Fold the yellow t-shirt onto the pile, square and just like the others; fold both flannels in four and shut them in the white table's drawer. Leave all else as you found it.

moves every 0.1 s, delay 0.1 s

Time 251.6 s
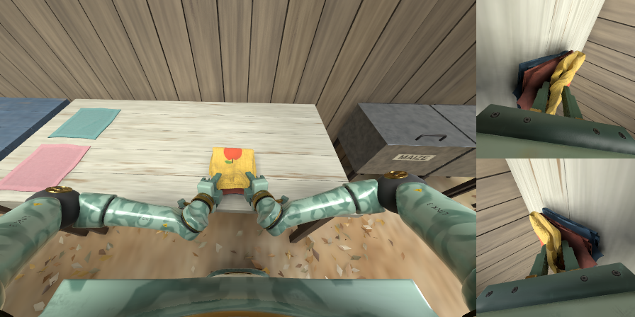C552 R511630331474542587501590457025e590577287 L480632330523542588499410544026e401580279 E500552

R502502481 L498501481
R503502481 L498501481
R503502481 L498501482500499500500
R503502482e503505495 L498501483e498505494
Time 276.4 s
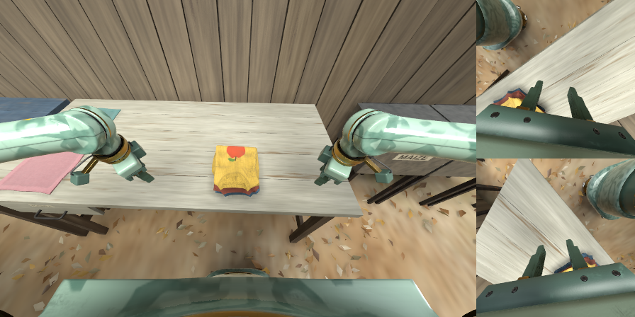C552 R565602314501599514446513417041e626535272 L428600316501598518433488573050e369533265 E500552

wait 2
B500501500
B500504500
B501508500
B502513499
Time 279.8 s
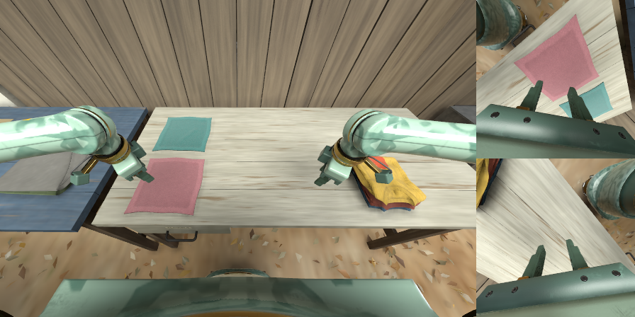C552 R565602314501599514446513417041e627535272 L428600316501598518433488573050e370533265 E500552

B507560498
B507557498
B507554498
B506551499
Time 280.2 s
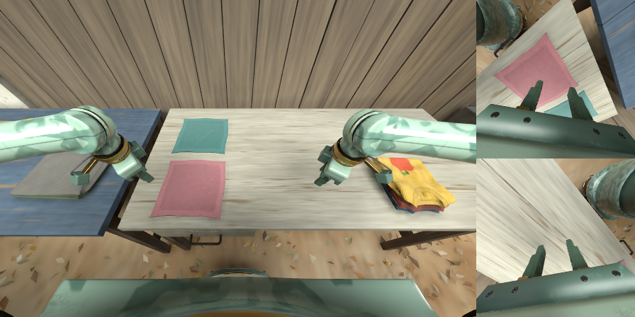C552 R565602314501599514446513417041e630535272 L428600316501598518433488573050e372533264 E500552

B505549499
B505545498
B505541498
B504538499
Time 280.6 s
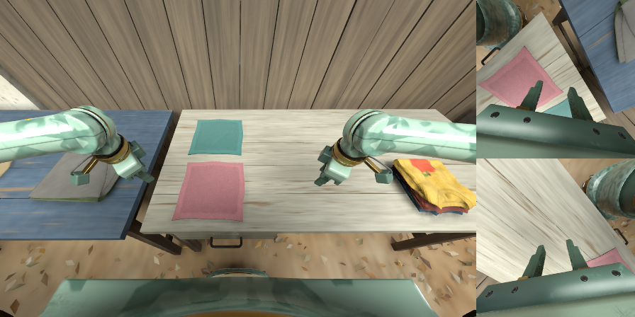C552 R565602314501599514446513417041e627535272 L428600316501598518433488573050e370533265 E500552

B504534499
B504530499
B503526499
B502523500
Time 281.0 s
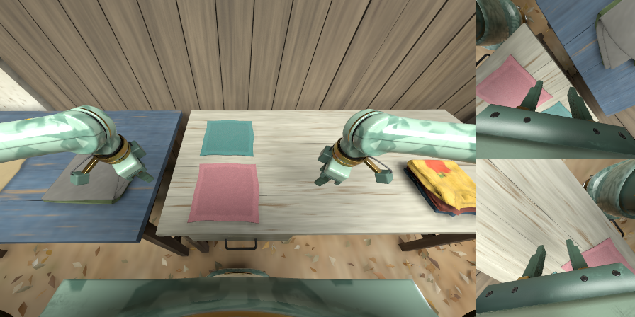C552 R565602314501599514446513417041e628535272 L428600316501598518433488573050e371533264 E500552

B502518500
B502514500
B501509499
B500505499
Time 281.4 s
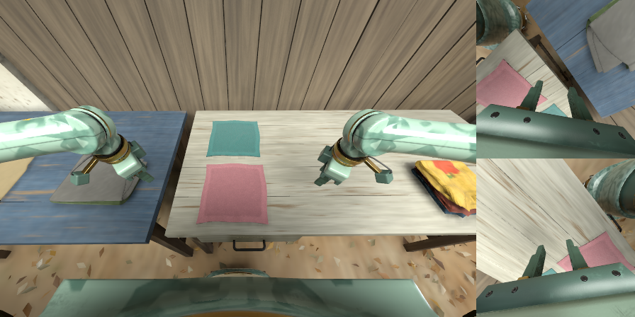C552 R565602314501599514446513417041e627535272 L428600316501598518433488573050e370533264 E500552

hold
hold
hold
hold
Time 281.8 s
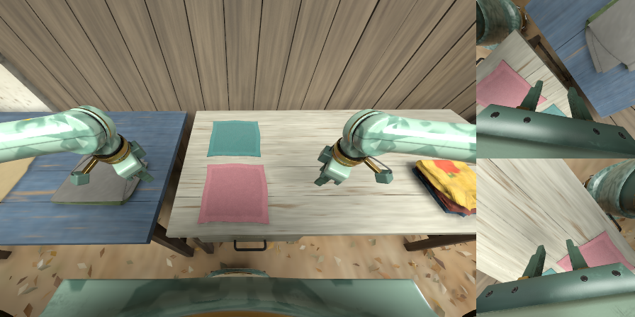C552 R565602314501599514446513417041e626535272 L428600316501598518433488573050e369533264 E500552

hold
hold
R489502507500494499497 L511503506500508502497
R478504514499488499496 L522506513499515503500
R473506518499486498500 L527509517498518503497
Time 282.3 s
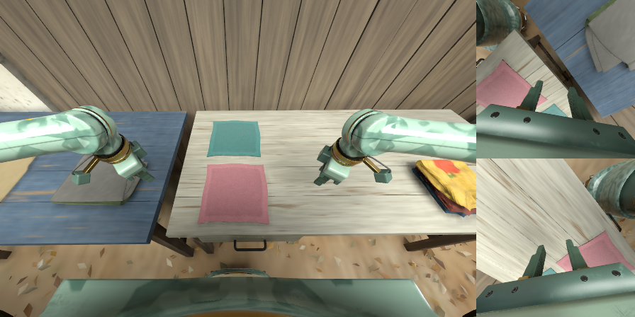C552 R564603316501599514449513415038e625535274 L429600317501598518436487576047e370534267 E500552

R474506517499487498500 L526509517498518503495
R475507516500487499500 L525509515499517503500
R476508515499488499500 L524510514499516502500
R477509515499489499500 L523510515499515502500
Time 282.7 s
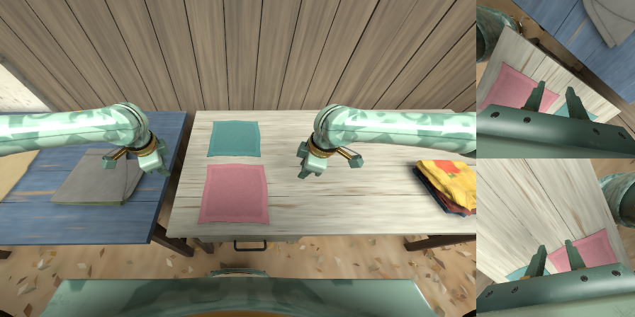C552 R551606324501599512470512405037e613537288 L442605325500599514461487591042e382536282 E500552

R478509516499489499497 L522511515498514502496
R479510516499490500500 L521511515498513502500
R480510516499491500500 L520512515498512502500
R481510516499492500500 L519513515498511501500
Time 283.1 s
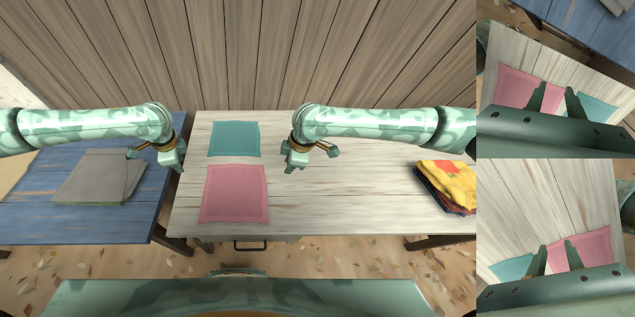C552 R543610330500599510483510402034e606540293 L450609330500599511479489597038e389538289 E500552

R481511515498492499500 L518513514499509501497
R482512515498493500500 L517513514499508501500
R483512515499495500500 L517513515498507501500
R485512515499497500500 L516513515497505500500
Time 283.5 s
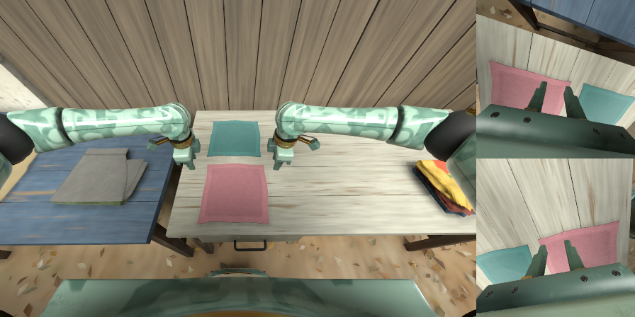C552 R534616338500600506496506400034e593545300 L459616338500600508495492600035e401544297 E500552

R485512515498497500500 L515513514498504500500
R486514515498498500500 L514514514498503500500
R487514515498499500500 L513515515498501500500
R487516516498500500500 L513517517497500500500
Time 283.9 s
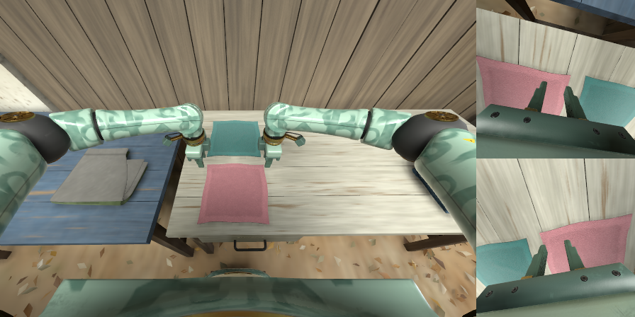C552 R528622344500600503500503400034e583549303 L465622344500600503500497600035e411548301 E500552

R487518518497500500500 L513519517496500500500
R487520518496500500500 L512520518496500500500
R488520517497500500500 L511520517497500500500
R491519514497500500500 L509519514497500500500
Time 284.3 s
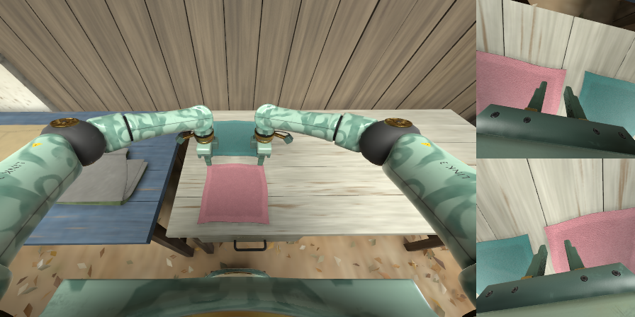C552 R522630352500600497500497400034e569555304 L470631352500600497500503600035e425555303 E500552

R494517511498500500500 L507517510498500500500
R496515506 L503515506
R498513502 L501512502
R500511500 L500511500
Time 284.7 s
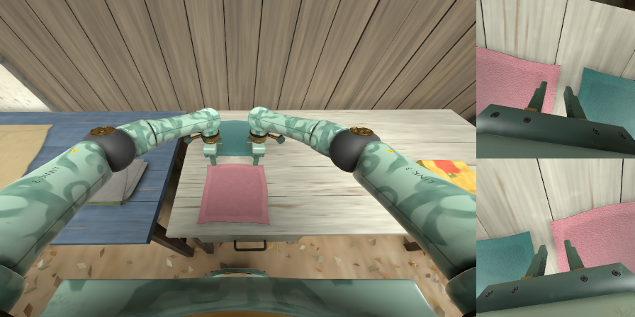C552 R520637356500600494500494400034e559560303 L473638356500600494501506600035e434559303 E500552

R500510500 L500510500500500500500
R500509500 L500509500
R500508500 L500508500
R500507500 L500507500
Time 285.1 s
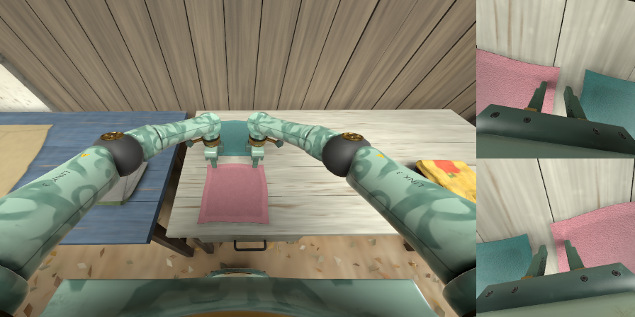C552 R520642356500600494500494400034e556562302 L473643356500600494500506600035e437562302 E500552

R500506500 L500505499
L500503499
hold
hold
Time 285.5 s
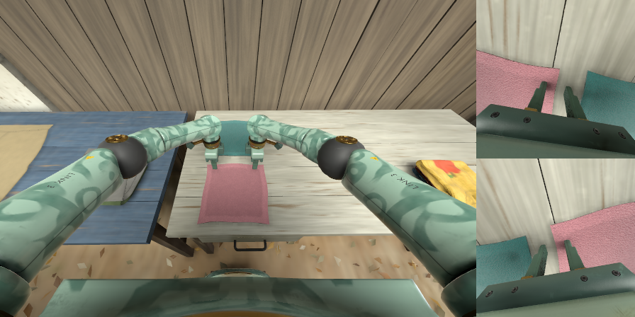C552 R520644356500600494500494400034e555563302 L473644356500600494500506600035e438562302 E500552

R500501501497500500500 L500502500497500501500
R500502500495500500500 L500502500495500501500
R500502499496500500500 L500502499496500500500
hold
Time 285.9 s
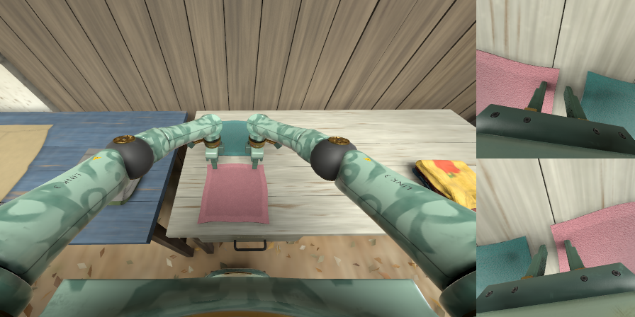C552 R520644356500600490500490400034e550563301 L473644356500600490501510600035e442563302 E500552

hold
hold
hold
R500501500500500500497 L500503499499500500497
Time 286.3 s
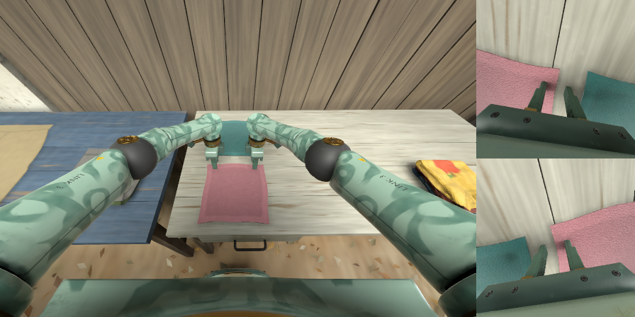C552 R520644356500599489500489401034e548563301 L473644356500599489501511599035e443563302 E500552

R500501499
R500501499500500500496 L500502498500500500496
R500501499
R500501499500500500495 L500502497499500500494
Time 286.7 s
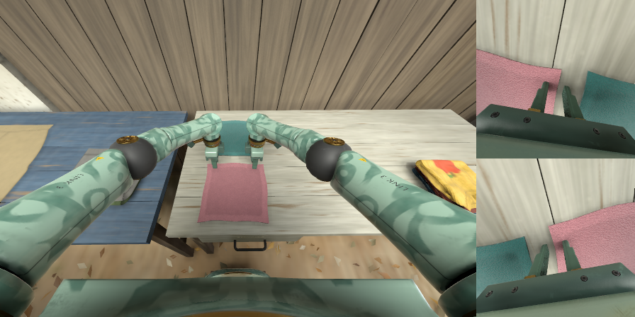C552 R520644356500599489500489401027e549563301 L473644356501599489501511599028e443563302 E500552

R501501498 L500502497
R501501497500500500493 L500502497500500500494
R501500497 L499502496
R500501497500500500492 L499502496500500500492
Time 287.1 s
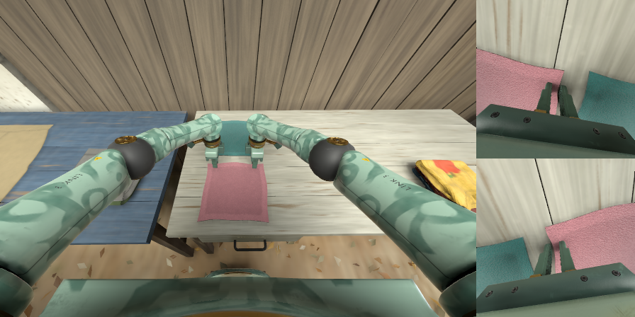C552 R520644355500599489500489401015e550563301 L473644355501599489501511599016e442563302 E500552

R500501496500500500492 L500502495
R501502495 L500503494
R501501494 L499503493
R501501494 L499503493
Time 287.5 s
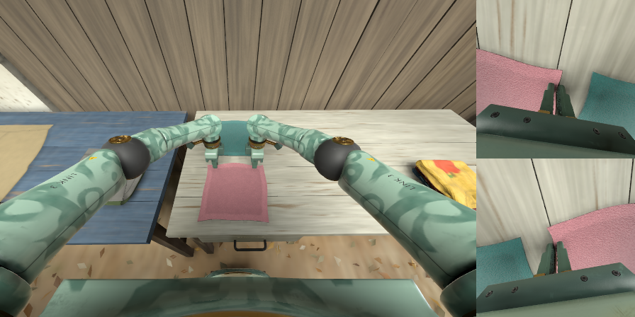C552 R520644353500599489500489401008e554563302 L473644354500599489501511599009e438563302 E500552

R501502495
R500502497
hold
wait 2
R500497499501500500500 L500498498501500500500
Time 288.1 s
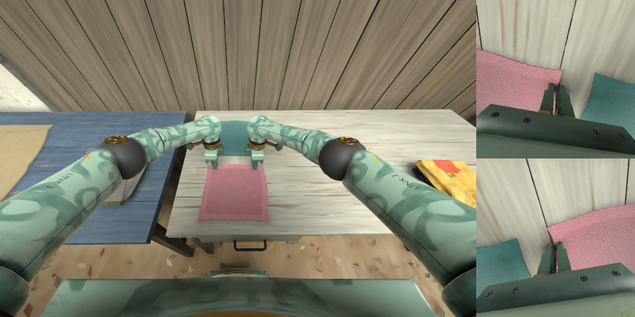C552 R520644352500599489500489401007e556564302 L473644353500599489500511599009e437563302 E500552

R500492498503500500500 L500493497503500500500e486492502
R501488497504500500500e522490504 L500489496504500500500e481489503
R501486495504500501495e523488504 L500486494504500500495
R501485493505500500500 L499485492505500500500
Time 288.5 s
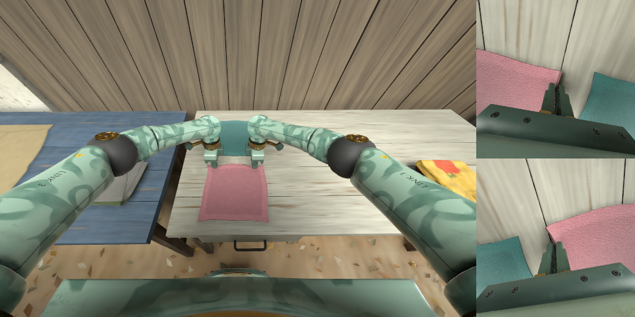C552 R520640351500600493500493400004e564560303 L473641352500600493500507600005e430559303 E500552

R500483491506500500500 L499482491506500500500
R500482487507500500500 L500482488507500500500
R501483485506500500500 L500482487507500499500
R500489490504500500500 L500489490504500499500
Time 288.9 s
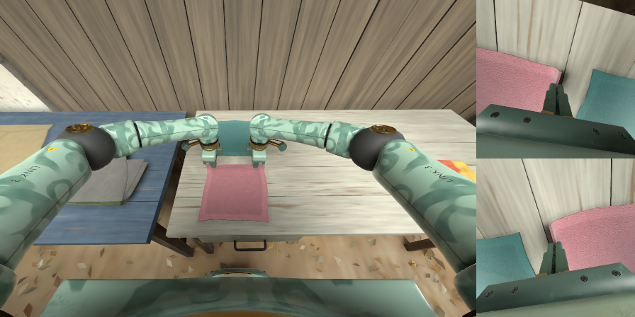C552 R520633347500600503500503400003e575555303 L473634347500600503500497600003e419554302 E500552

hold
hold
hold
hold
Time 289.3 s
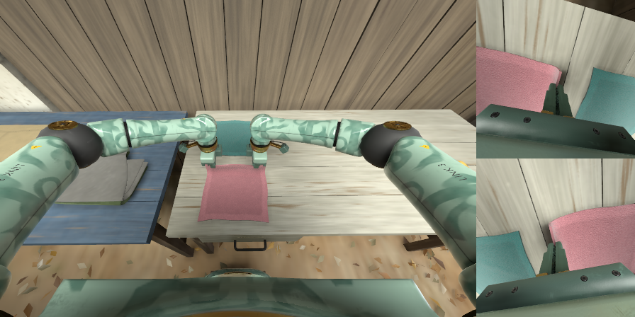C552 R520632346500600505500505400003e576554303 L473632346500600505500495600003e418553302 E500552

R500492495502500501500 L500492494503500500500
R501486490504501501500 L500486490505500500500
R501483487505500500500 L500483487505500500500
R501485486504500500500 L500485486504500500500
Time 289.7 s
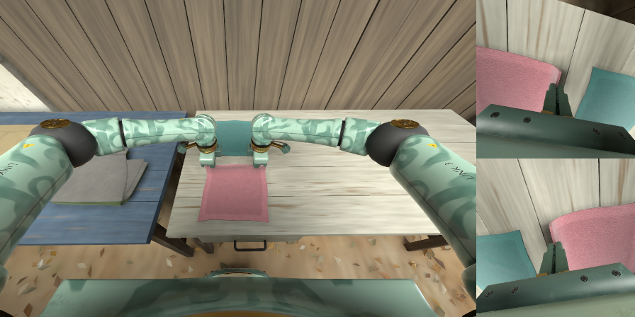C552 R520628343500600509499509400003e580552303 L473628343500600509500491600003e414550301 E500552

R500487485504500500500 L500487485504500500500
R500489484505500500500 L500489484505500500500
R500490483505500500500 L500490483505500500500
R501492481505500500500 L500491481505500500500
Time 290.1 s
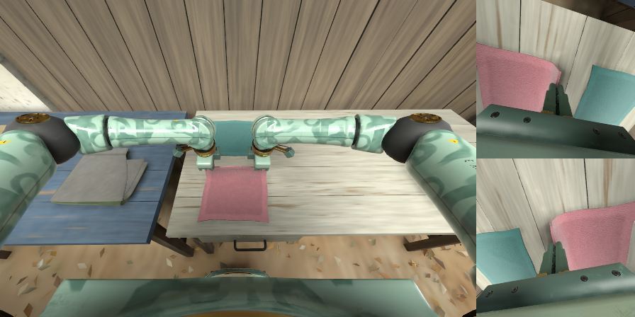C552 R520622337499599516499516401003e585548302 L473623337500599516500484599003e409547300 E500552

R500493479505500499500 L500492479506500500500
R500494478505500499500 L500494478506500500500
R500495477505500500500 L500495477505500500500
R500497476506500500500 L500497477505500500500
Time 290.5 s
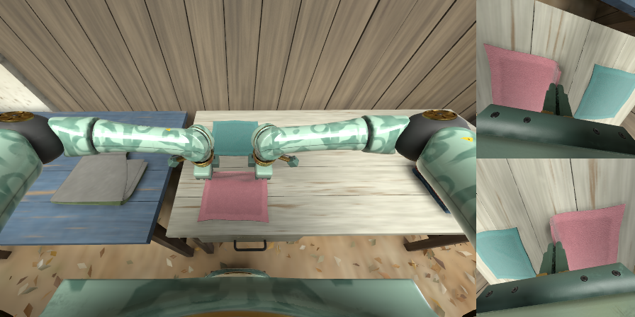C552 R520620328500597524500524403003e588547302 L473620328500597524500476597003e405546299 E500552

R501500476506500500500 L500499476506500499500
R500503476506500501500 L500502476506500499500e496502498
R500505476506500501500 L500506476506500499500
R500507476505500501500 L500507476505501498500
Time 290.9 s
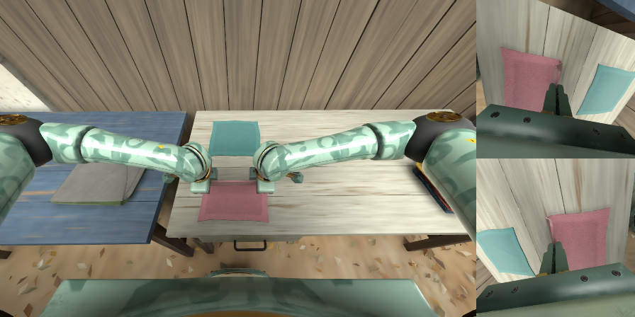C552 R520620318499595532499532405003e589548301 L473620318501595533500467595003e404547298 E500552

R500508476505499502500 L500508476505501498500
R500510477505499502500 L500509477505501498500
R500511479504499501500 L501510479504500498500
R500512481503499501500 L500512481503500498500
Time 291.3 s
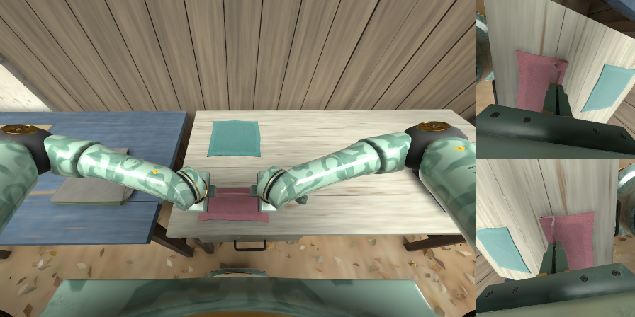C552 R520623309496592538499539408003e590552300 L473624309503592539501461592003e402551296 E500552

R500513482503500501500 L500513483503501498500
R500513483503500502500 L500513483503501498500
R500515484503499502500 L500514484
R500516485e497513496 L500516485502500499500
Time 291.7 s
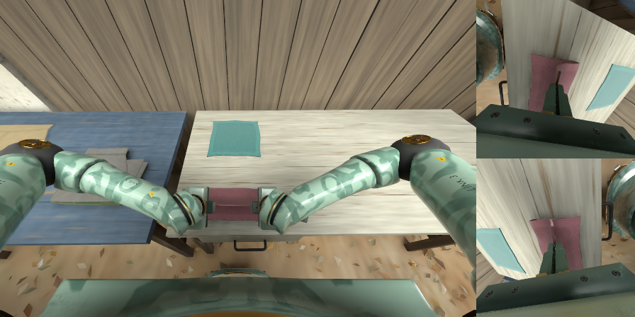C552 R520629301494590542499542409003e589559298 L473629302506590542500457591003e402559293 E500552

R500516486 L500517486501501499500
R500516488500500501500 L500517487500501498500
R500517488499499502500 L500517488
R500517490 L500516489499500499500e502508497
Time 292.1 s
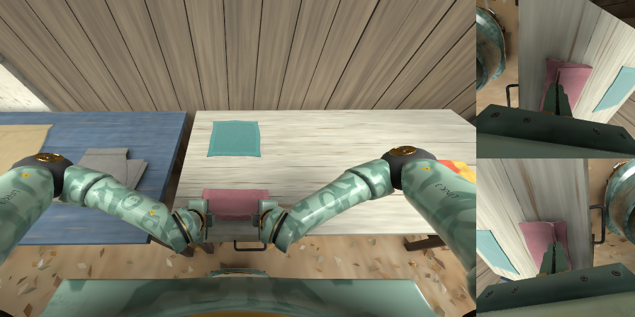C552 R520637295492590543499543410003e588566295 L473638295508590543500456590003e402566290 E500552

R500511494499500500500 L500510493e502503499
hold
hold
hold
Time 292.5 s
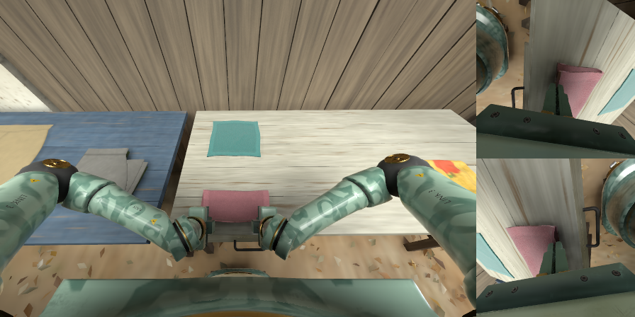C552 R520641293492590542499542409003e588568294 L472641293509590542500457590003e403567289 E500552

R498501498 L498501499
R496502496500500500510 L496502497500500500510
R496502496500500500504 L496502496500500500504
hold
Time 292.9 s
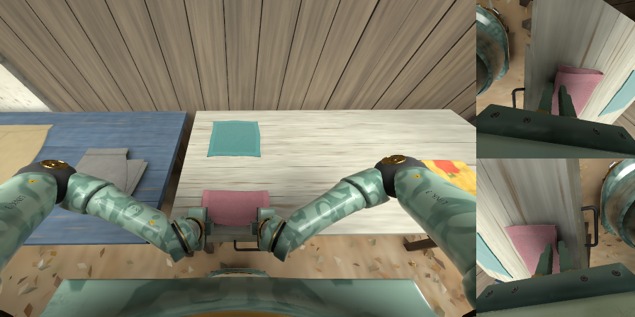C552 R518642292492590542500542409013e587569294 L471642292509590542500458591010e402567289 E500552

R500499498 L500500498500500500508
R501499498499500500513 L500499498499500500514
R500499497498500500500 L500498497498500500500
R500499496498500501507 L500498497498500500500
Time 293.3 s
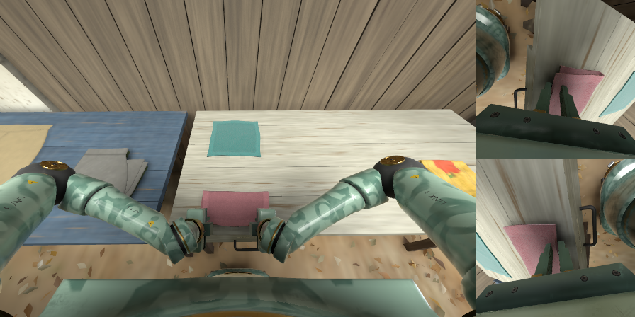C552 R518642291492591541500541409017e586570294 L471642291509591541500458591018e402568289 E500552

R500498493496499501500 L500499493496501499500
R501496491493499501504 L499497491493501499506
R503490493493500501500 L497491493493501499500
R507485497493500501505 L494484498494500500504
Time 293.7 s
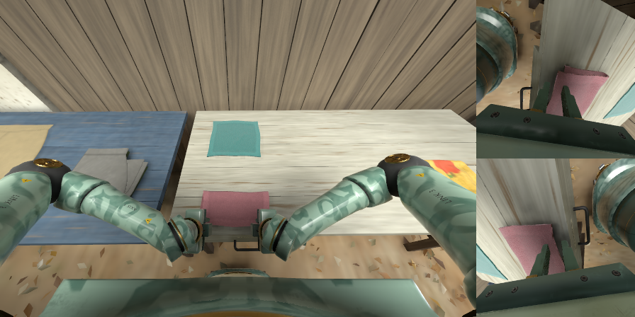C552 R519639288490594533499534406024e589567294 L471640288510594534500466594024e400565289 E500552

R514477501494500500500 L490477501494500501500
R518471503494500499500 L487473503494500502503
R520472504495500498500 L487474504495500502500
R521477504496501498500 L488479504495499501500
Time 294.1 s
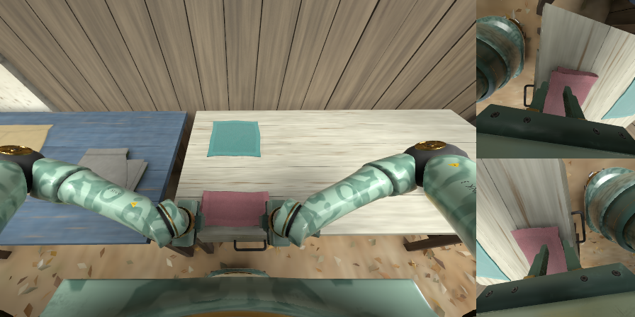C552 R526629289491596525500525403029e597556295 L466630289509596526501474597031e394555289 E500552

R521480506496501499500 L490483504495498501500
R522482507496502499500 L491485505496497501503
R523484507497503499500 L491487506496495501500
R524485508497504499500 L491488506496493501500
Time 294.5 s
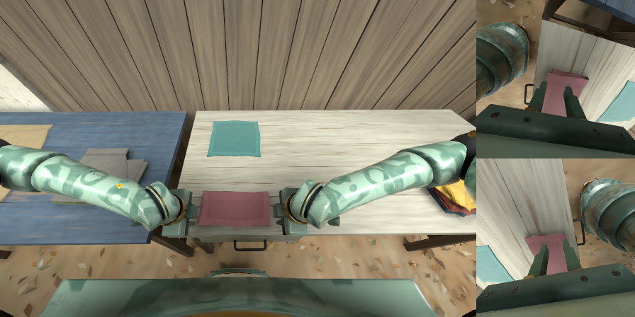C552 R535621292492598520497520402029e608547290 L462623291507598519496481598034e389547288 E500552

R525485509497504499500 L491488506495491501500
R526486510497505499500 L492489507496489500503
R528487511497506498500 L492491508496488500500
R529488512498507498500 L493492508496487500500
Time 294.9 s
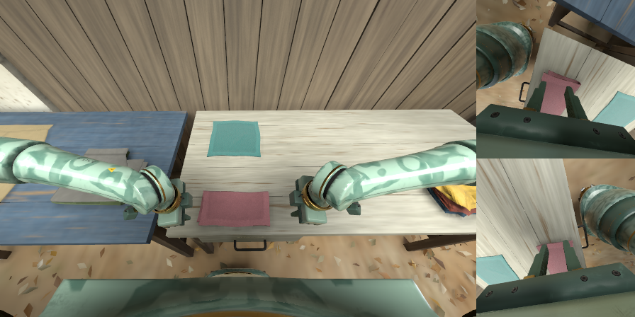C552 R547615296495599516490516402029e618540282 L458618294505599514481487597037e387542287 E500552

R529490513498508499500 L494493508497485501500
R531492514498508499500 L494494508497484501500
R533494515499509499500 L494496509497483501500
R531495514500509498500 L495497509498484500500
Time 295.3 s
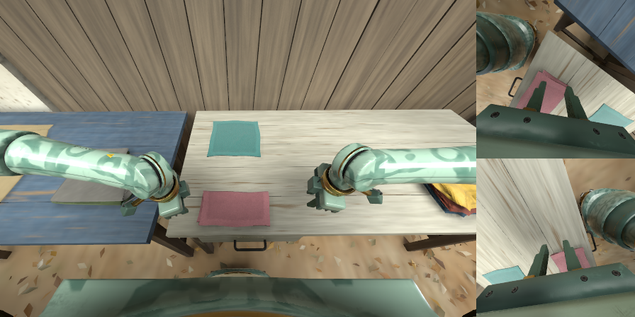C552 R558611301498599514480513403029e624536275 L456616298502599510462491592037e387539287 E500552

R520497509 L497498506499490500500
hold
R500499500500500500500
L500500500500500500500
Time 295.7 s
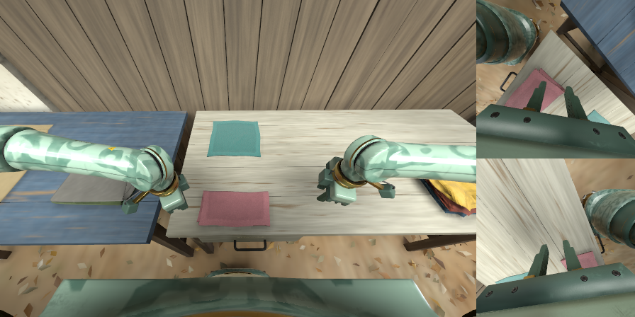C552 R565610304500599514474513404029e628535269 L455615300500600509451492587037e387538287 E500552

L500501500500498500500
L503503502499493498500
L506506505497487497500
L507508507497484496500
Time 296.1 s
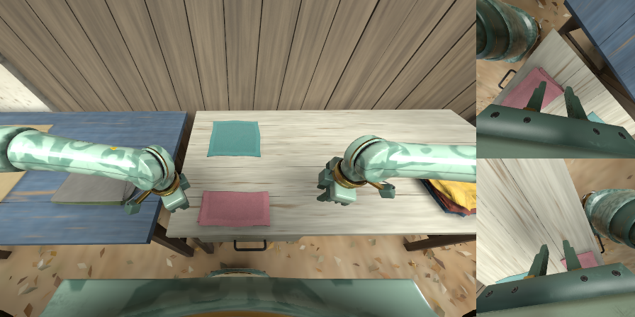C552 R565610304500599514474513404029e628535269 L456616301501600508444494583037e387539287 E500552

L507509507497484496500
L506509506497485496500
L506509505497485496500
L507509504497485496500
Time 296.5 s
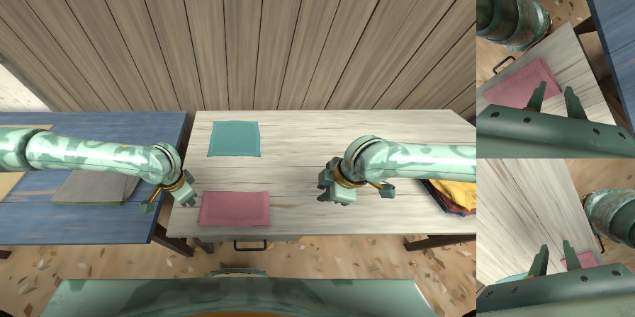C552 R565610304500599514474513404029e628535269 L459620303505600504426501568037e389541289 E500552

L507509505497485496500e503504502
L506510504497485496500
L505510503497486497500
L505510503498486497500
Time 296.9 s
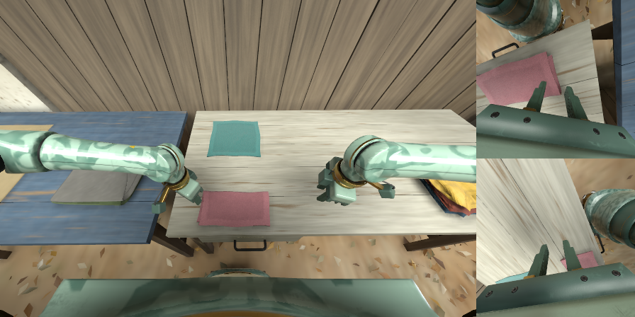C552 R565610304500599514474513404029e628535269 L462625306510599501412509547037e390545289 E500552

L506510502498486497503
L505511501498487496500
L505511500498487496500
L505512500497486497500
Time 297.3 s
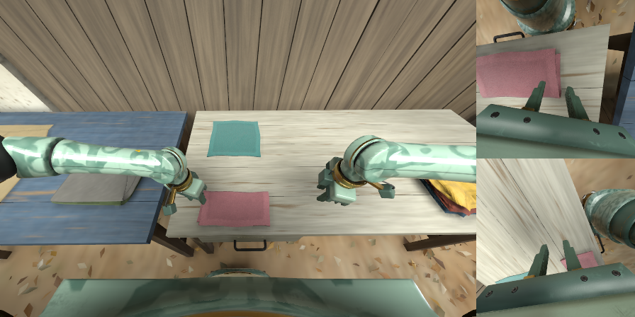C552 R565610304500599514474513404029e628535269 L464629306515599500406514530040e391548289 E500552

L505512500497486497500
R501500500 L505513500498486496500
L505514499498487496500
L503513499498490497500
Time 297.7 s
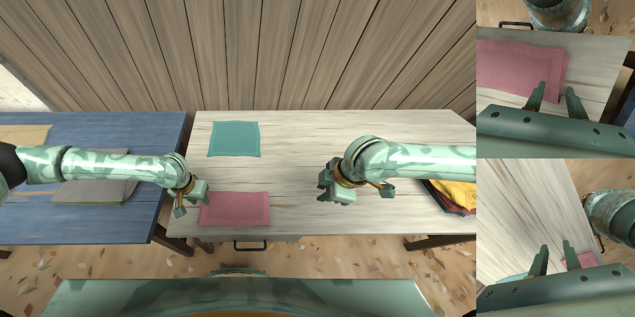C552 R565610304500599514474513404029e628535269 L466635306519598500402519509040e391552288 E500552

L502512499499493498500
L501511500
L501510500500499500500
L500509500
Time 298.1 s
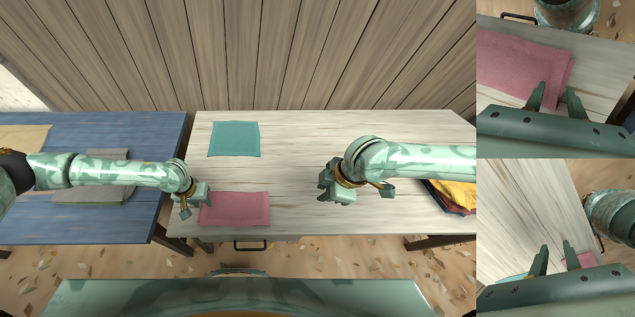C552 R565610304500599514474513404029e628535269 L467640307521598500402521500040e392556287 E500552

L500508499
L500507499
L500506500
L500504500
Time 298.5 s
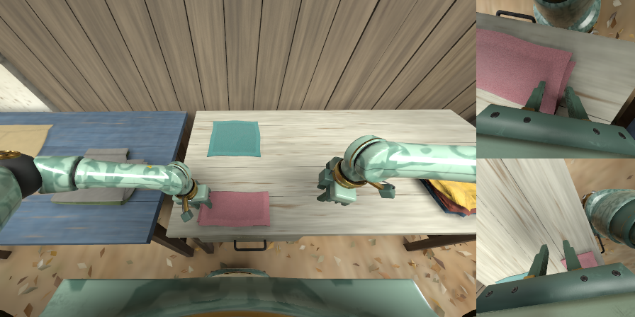C552 R565610304500599514474513404029e628535269 L467644306521598500402521500040e393559287 E500552

L500502500500500500497
hold
L501502500
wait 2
L502502500500500499496
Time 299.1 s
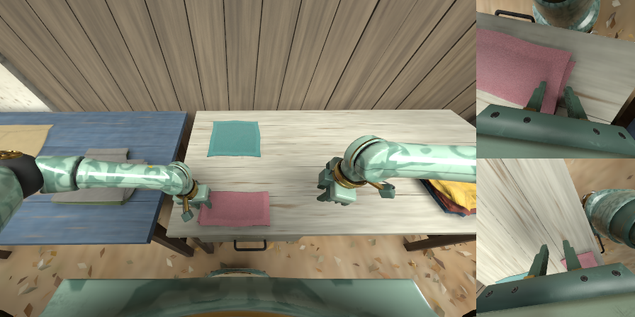C552 R565610304500599514474513404029e628535269 L467644307521598500402521500037e393559288 E500552

L503502500500500499490
L503501500
L503501500501500499496
L503501500
